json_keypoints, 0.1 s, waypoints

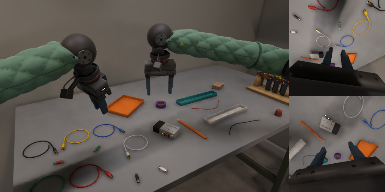R 716 -131 982, 4 -4 -100, 31 95 -3, 72. L 659 106 989, 23 -22 -95, 89 43 11, 27. Camera 84 183 1305, 83 -33 -44, -37 -93 0
{"right": {"points": [710.9, -126.2, 1101.9, 702.0, -174.8, 983.2, 730.1, -87.3, 980.9]}, "left": {"points": [631.8, 132.5, 1102.6, 679.6, 116.3, 991.3, 638.0, 96.2, 986.1]}}

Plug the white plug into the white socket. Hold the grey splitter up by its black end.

{"right": {"points": [714.4, -119.8, 1089.8, 705.3, -171.8, 972.7, 721.6, -81.4, 967.4]}, "left": {"points": [624.3, 120.5, 1093.6, 668.6, 111.3, 980.1, 630.4, 85.0, 976.8]}}
